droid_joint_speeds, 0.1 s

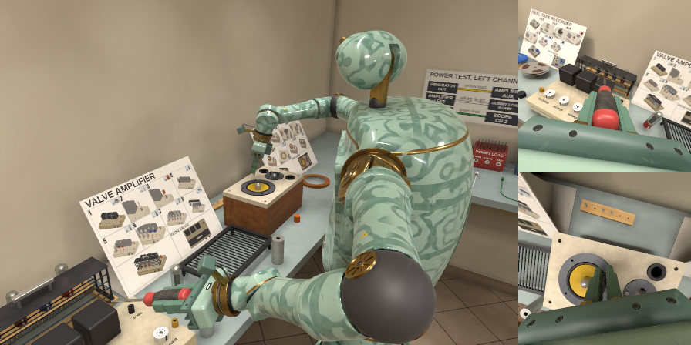R joints 80 73 -80 115 -129 89 6, 457 -353 191, 24 5 -97, 17 -98 -1, 8. L joints 37 100 -75 139 -24 -54 -44, 418 393 230, 95 -1 -30, -1 -100 1, 29. Torso joints 359. Base. Camera 99 880 735, 24 -89 -40, -96 -26 0

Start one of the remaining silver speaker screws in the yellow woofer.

[-0.06, 0.01, -0.01, 0.00, -0.02, -0.07, 0.03, 0.95, 0.00, 0.01, -0.01, 0.01, -0.01, -0.01, 0.01, 1.00, 0.000, 0.000, 0.000, 0.00]
